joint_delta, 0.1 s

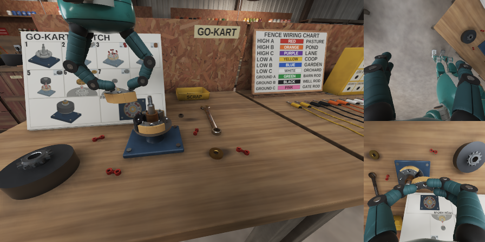R joints 87 59 -62 115 94 -96 18, 406 -146 150, 1 0 -100, 54 84 0, 24, tips 0 -23 130, 12 12 128, -12 25 133. L joints 131 80 -88 77 -64 115 -62, 445 356 426, 0 -1 -100, 0 -100 1, 126, tips 0 75 145, 12 -74 147, -12 -74 147. Torso joints 474. Base. Head -46 30. Camera 171 -65 211, 60 -62 -50, -72 -70 0

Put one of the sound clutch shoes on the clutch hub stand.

R494555527535530491276485t500509495i500500500m500484493 L500499500500500500500500
